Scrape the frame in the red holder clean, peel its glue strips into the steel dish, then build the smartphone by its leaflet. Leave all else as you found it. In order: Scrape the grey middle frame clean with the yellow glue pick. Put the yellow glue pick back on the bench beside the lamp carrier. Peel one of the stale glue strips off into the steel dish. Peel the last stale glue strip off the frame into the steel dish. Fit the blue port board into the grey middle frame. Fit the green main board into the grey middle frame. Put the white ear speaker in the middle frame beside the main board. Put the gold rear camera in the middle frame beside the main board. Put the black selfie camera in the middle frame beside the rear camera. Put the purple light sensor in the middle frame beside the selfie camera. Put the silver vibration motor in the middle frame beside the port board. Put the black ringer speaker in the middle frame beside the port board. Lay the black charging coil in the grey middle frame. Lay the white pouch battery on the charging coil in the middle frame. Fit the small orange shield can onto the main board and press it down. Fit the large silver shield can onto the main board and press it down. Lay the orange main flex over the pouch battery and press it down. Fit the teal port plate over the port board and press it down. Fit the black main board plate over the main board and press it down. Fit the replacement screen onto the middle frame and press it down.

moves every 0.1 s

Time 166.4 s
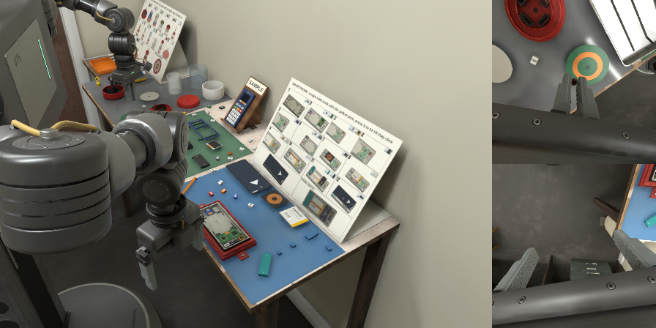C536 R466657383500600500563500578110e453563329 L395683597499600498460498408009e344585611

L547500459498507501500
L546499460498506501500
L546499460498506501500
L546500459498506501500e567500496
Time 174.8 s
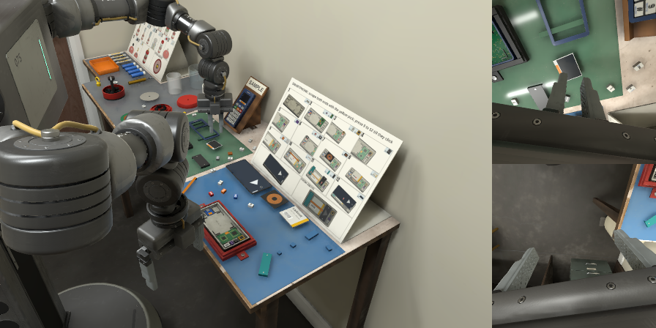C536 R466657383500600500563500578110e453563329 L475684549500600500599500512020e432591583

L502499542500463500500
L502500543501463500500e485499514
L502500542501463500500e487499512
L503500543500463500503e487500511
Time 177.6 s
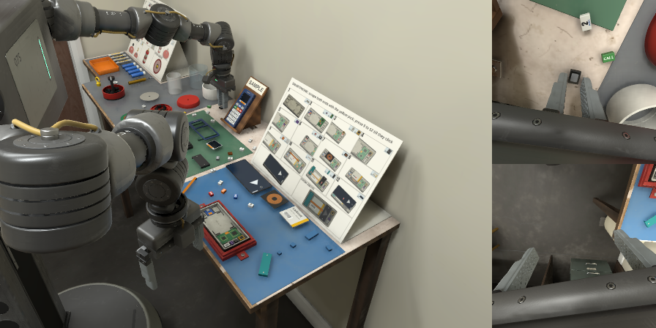C536 R466657383500600500563500578110e453563329 L477698617500600500439500579020e433605579

Le501502498
hold
hold
hold
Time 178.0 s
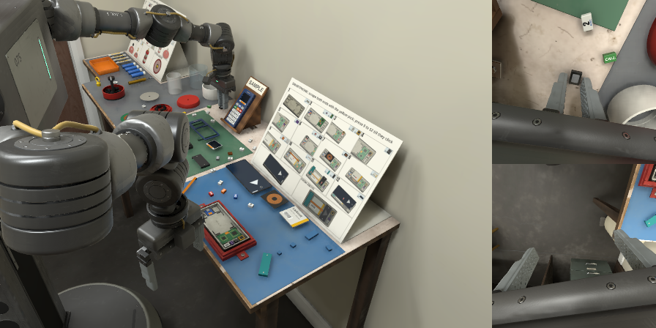C536 R466657383500600500563500578110e453563329 L477698617500600500439500579020e433606578

L500500500500500500497
L500500500
L500500500500500500497
hold
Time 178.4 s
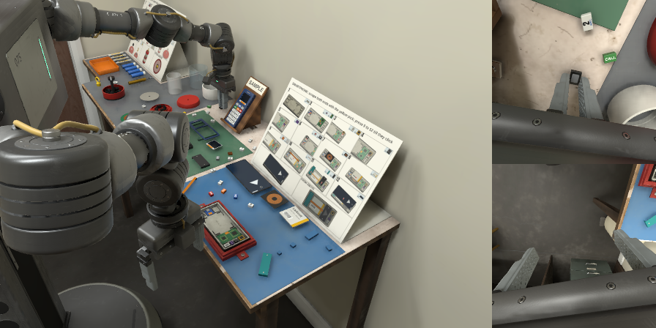C536 R466657383500600500563500578110e453563329 L477698617500600500439500579015e433606578

L499500500500500500497
hold
L500500500
hold
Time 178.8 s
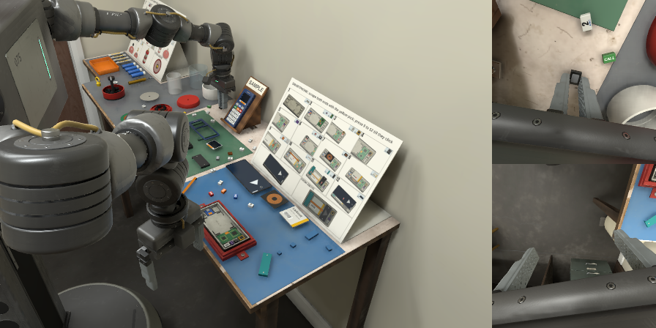C536 R466657383500600500563500578110e453563329 L477698617500600500439500579014e433606578

hold
hold
L500487500
L499474499
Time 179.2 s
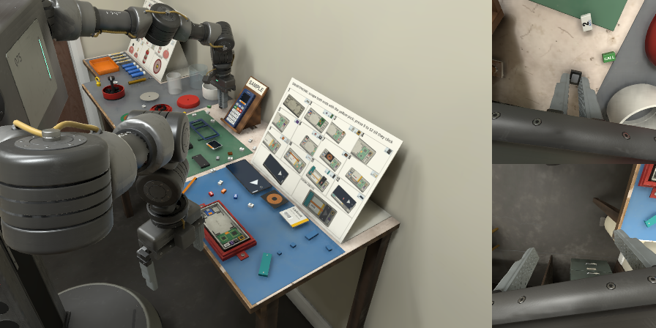C536 R466657383500600500563500578110e453563329 L478696617500600500439500579014e433605579

L500462493500502500500
L499462482501505501500
L500473465501511501500
L500488450501515500500e483485519
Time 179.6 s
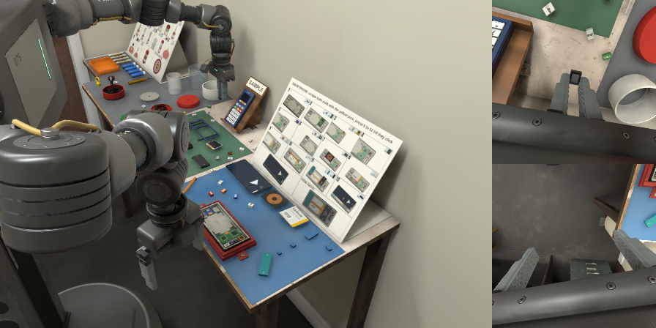C536 R466657383500600500563500578110e453563329 L477684608500600501447499585014e424593590

L500498442501518500500
L500500439502519501500
L501500439502519501500
L501501439501519501500
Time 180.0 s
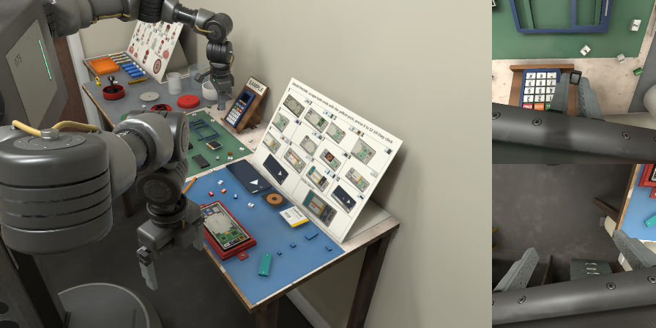C536 R466657383500600500563500578110e453563329 L478683588500600504467496594014e422591592

L500501440501518501500e515499488
L500500440501518501500e520491484
L501499440501518501500e523491480
L501499440501519501500e526495476
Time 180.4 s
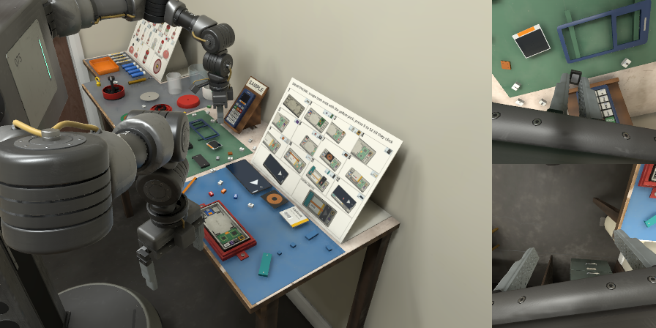C536 R466657383500600500563500578110e453563329 L478683562500600506494494600014e429589586

L500500440502519501500e526493473
L500500441502518500500e527493470
L501500441502518500500e528496466
L501500441501518500500e526500465
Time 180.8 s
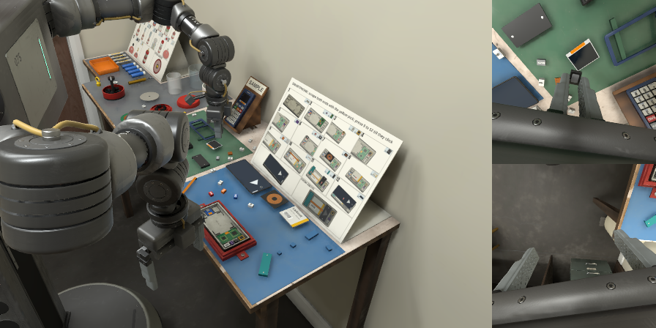C536 R466657383500600500563500578110e453563329 L478684539502600509518491598014e440588575

L501500440501519500500e527499460
L502499440501519499500e526491457
L502500440501519499500e526492452
L501499440502518499500e523495450
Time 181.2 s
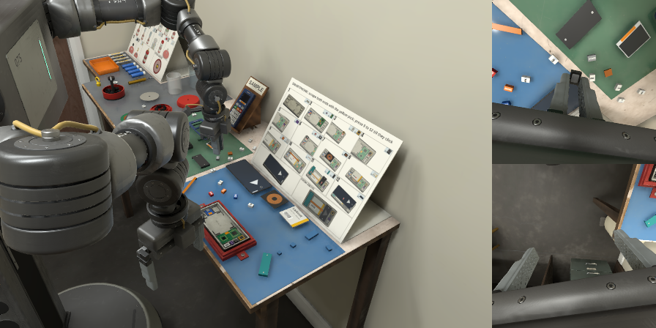C536 R466657383500600500563500578110e453563329 L478684515505599510542489590014e450586558

L501499440502518499500e520499449
L501500440501518499500
L501501440501518499500
L501500441501518499500
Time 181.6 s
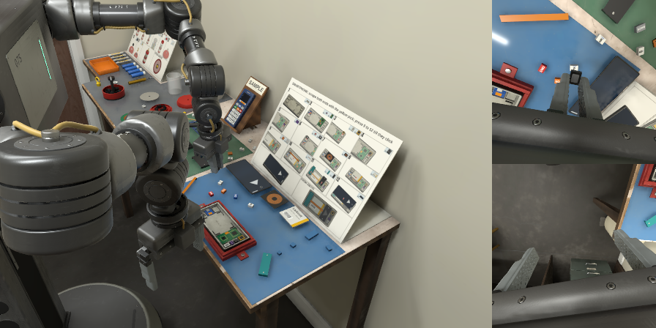C536 R466657383500600500563500578110e453563329 L479684492509599510562486577014e456586538

L501499440502519498500
L501500440502519498500e505499444
L501502442501518499500e502498445
L501504448501516499500e499501451
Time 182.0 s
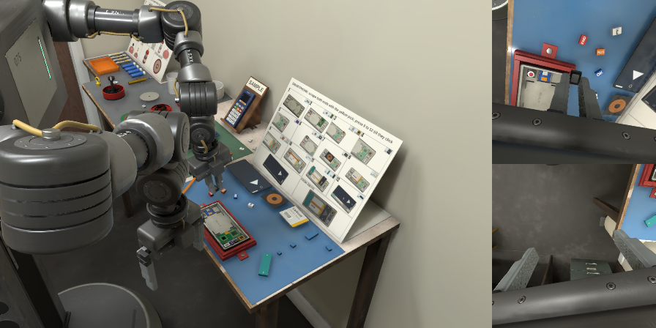C536 R466657383500600500563500578110e453563329 L479684470513599510579484559014e459586517

L501512466501511499500
L500519484
L500516497
hold
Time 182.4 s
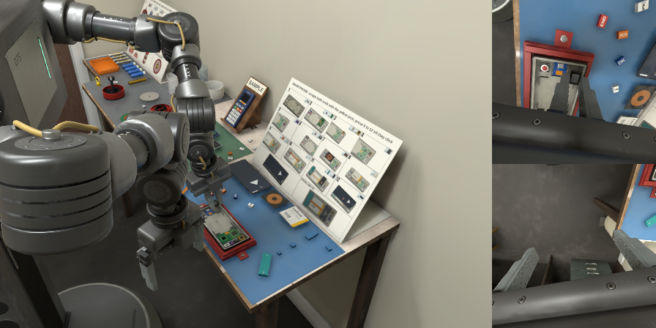C536 R466657383500600500563500578110e453563329 L479690463514598510583483553014e458590507

hold
hold
hold
L501504500
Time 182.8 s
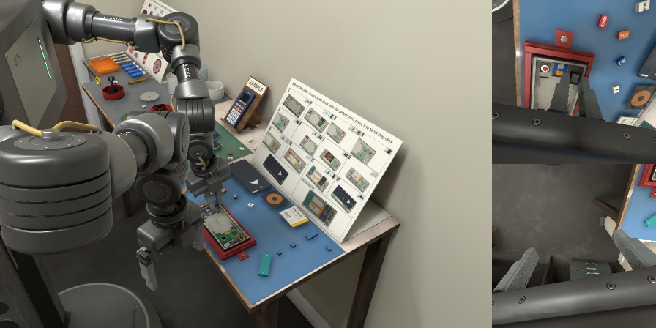C536 R466657383500600500563500578110e453563329 L479690463515598510583482553014e458591507

L501508500
L500509500
L500507500
L499505500
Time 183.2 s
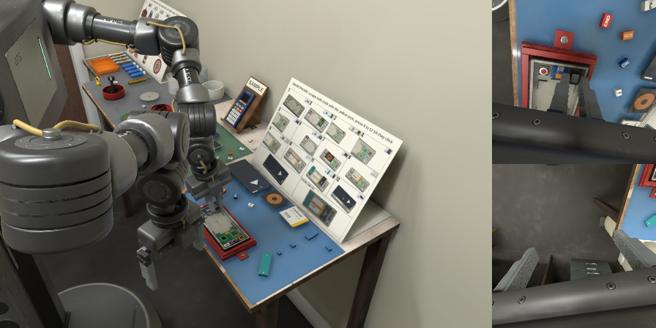C536 R466657383500600500563500578110e453563329 L479693463515598510583482553014e457593507

hold
hold
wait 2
L501500500
hold
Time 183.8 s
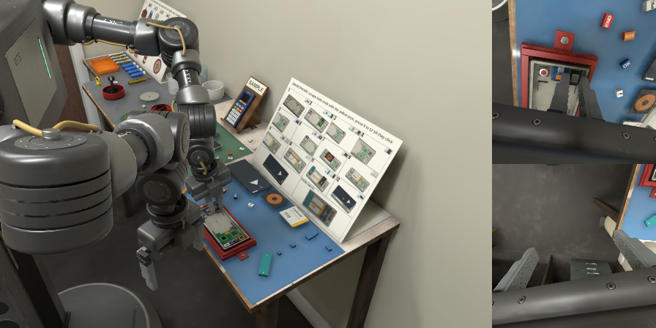C536 R466657383500600500563500578110e453563329 L479693463515598510583482553014e457593507

L500500500500500500504
hold
L500498500499500501500
L500493498498500503500
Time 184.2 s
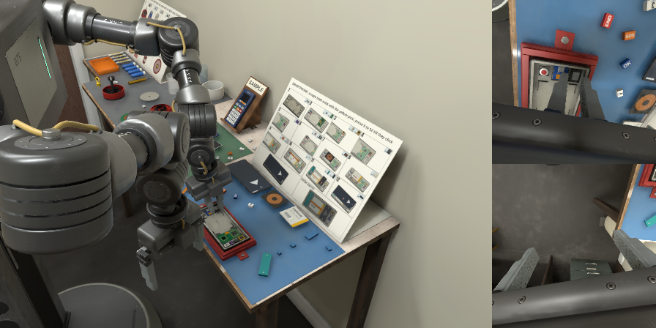C536 R466657383500600500563500578110e453563329 L479693463514599509583483553018e457593507

L501487496496500507500
L501486494493500510500
L501488493492500511500
L500493495494500508500
